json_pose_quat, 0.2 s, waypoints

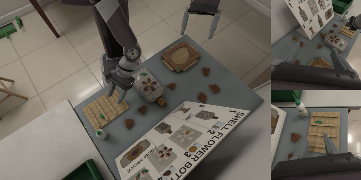R 547 -54 81, 46 -47 -76, -75 -66 -4, 47. L 413 312 245, 72 -33 -60, -52 -84 -16, 94. Base. Camera 780 1 675, -39 6 -92, 20 98 -2
{"right": {"position": [0.547, -0.054, 0.081], "rotation": [0.124, 0.852, -0.391, 0.327], "gripper": 0.047}, "left": {"position": [0.413, 0.312, 0.245], "rotation": [0.050, 0.850, -0.281, 0.442], "gripper": 0.094}, "base": [0.000, 0.000, 0.000]}

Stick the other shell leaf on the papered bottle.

{"right": {"position": [0.570, -0.089, 0.081], "rotation": [0.140, 0.830, -0.456, 0.289]}, "left": {"position": [0.413, 0.311, 0.245]}}
